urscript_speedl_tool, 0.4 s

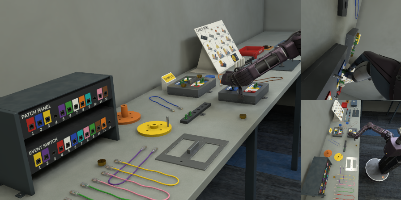R 340 461 1517, 45 47 76, -84 -9 54, 0, tips 13 33 104, 14 45 105, 5 37 55, -8 36 48, -18 35 44. Base. Camera 529, -2 32 95, 100 8 0

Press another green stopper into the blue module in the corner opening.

speedl(in_tool([0.007, -0.001, 0.004, 0.00, 0.00, 0.00]), a=5)
rq_move(255)
set_thumb([0.000, 0.000, 0.000])
set_index([0.000, 0.000, 0.000])
set_middle([0.000, 0.000, 0.000])
set_ring([0.000, 0.000, 0.000])
set_little([0.000, 0.000, 0.000])
set_base([0.000, 0.000, 0.000])
